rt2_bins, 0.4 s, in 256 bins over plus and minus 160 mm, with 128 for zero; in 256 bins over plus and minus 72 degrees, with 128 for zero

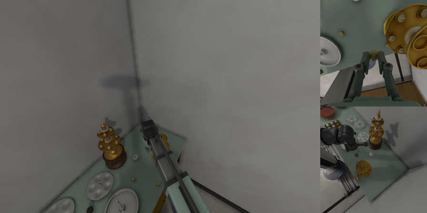R 386 519 232, 0 0 -100, 95 -32 0, 19. Base. Camera 31 216 909, 71 43 -56, 52 -85 0

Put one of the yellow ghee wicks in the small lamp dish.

0 175 148 177 128 128 125 214 128 128 128
